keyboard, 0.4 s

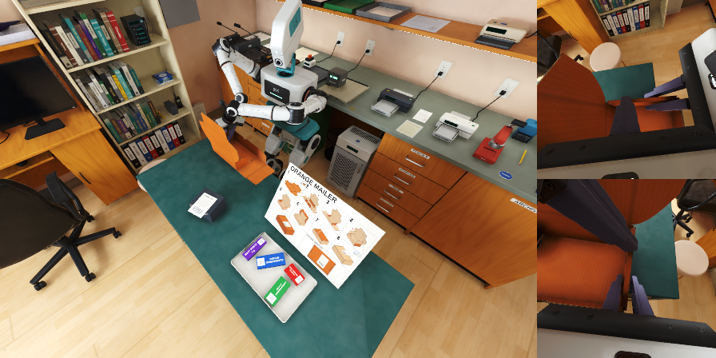R -276 897 1073, -42 82 -39, -68 0 73, 20. L -308 833 1032, -49 84 23, 65 17 74, 0. Base. Camera 920, -1 77 64, 100 2 0

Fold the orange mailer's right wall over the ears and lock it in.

R> d1 s2 x19 L> d5 r29 s6 k2 e3
